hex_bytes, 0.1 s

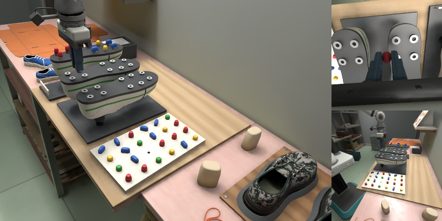R -230 359 690, 0 100 -1, -63 1 77, 15. Camera 558, 5 59 81, 100 -9 0

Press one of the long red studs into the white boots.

82E8CA818800800800FFF
